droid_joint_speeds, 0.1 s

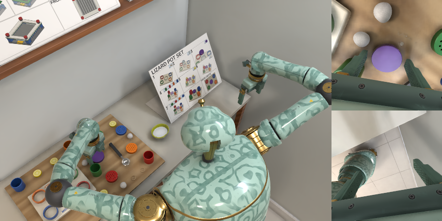R joints 40 130 -26 124 152 -94 39, 305 -458 185, -1 1 -100, 0 -100 -1, 110. L joints 100 46 -92 96 122 -105 114, 533 246 26, 0 0 -100, 50 -86 0, 81. Torso joints 259. Base. Camera -231 405 1199, 52 -37 -77, -58 -81 0

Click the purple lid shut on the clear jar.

[0.00, 0.00, 0.00, 0.00, 0.00, 0.00, 0.00, 0.00, -0.01, 0.01, 0.00, 0.01, -0.01, 0.01, 0.00, 0.27, 0.000, 0.000, 0.000, 0.00]
